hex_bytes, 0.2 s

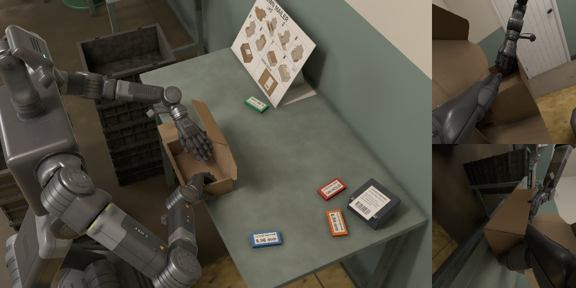R -57 1387 975, 68 70 21, -36 7 93, 9, tips 16 40 125, 21 66 124, 4 63 124, -12 64 121, -27 66 109. L -139 1408 1165, 9 91 -41, -54 39 74, 26, tips 49 -106 74, 27 -144 96, 4 -150 106, -17 -144 98, -40 -124 84. Base. Camera 1415, -2 76 65, 100 3 0

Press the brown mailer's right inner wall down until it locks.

82D8068197E47B37FCFFF8008008008008008008008008008008008008008008008077FF7FD800800800B83800800800800800800800800800800800800800800800800800800
